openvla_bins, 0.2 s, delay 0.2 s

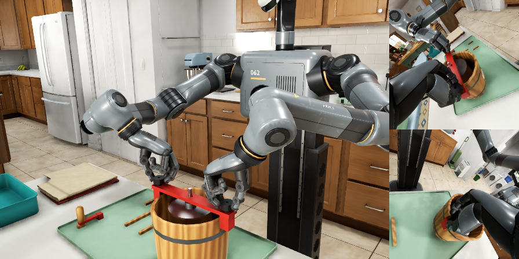R -95 125 860, 3 96 26, 100 -2 -6, 20, tips 19 29 123, 25 63 123, 6 69 124, -13 41 59. L 71 158 709, 2 96 27, 80 14 -58, 22, tips 16 -28 123, 25 -68 124, 6 -65 123, -14 -43 56. Camera 576, -3 -96 -26

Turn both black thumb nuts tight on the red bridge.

128 128 128 129 176 142 13 128 128 128 128 128 128 128 128 128 128 128 128 128 128 128 128 128 128 19 128 128 128 128 128 128 128 128 128 128 128 128
